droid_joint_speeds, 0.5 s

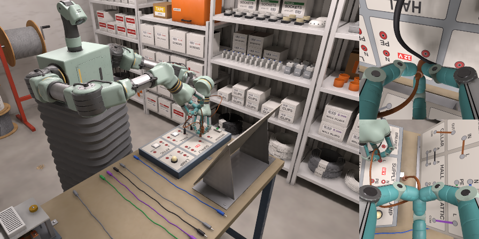R joints 98 18 -89 90 -115 65 -85, 600 83 307, 38 52 -77, 81 -59 0, 0, tips 0 -9 134, 6 4 134, -6 4 134. L joints 61 43 -61 88 -131 99 119, 555 226 94, 8 -30 -95, -34 89 -31, 7, tips 0 12 144, 11 -6 143, -10 -5 143. Torso joints 449. Base. Camera 1012 -833 841, -41 76 -50, 88 47 -1

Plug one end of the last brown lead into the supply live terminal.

[0.00, 0.00, 0.00, 0.00, 0.00, 0.00, 0.00, 1.00, 0.000, 0.000, 0.000, 0.000, 0.000, 0.000, 0.000, 0.000, 0.000, 0.00, 0.00, 0.00, 0.00, 0.00, 0.00, 0.00, 1.00, 0.000, 0.000, 0.000, 0.000, 0.000, 0.000, 0.000, 0.000, 0.000, 0.000, 0.000, 0.000, 0.000]
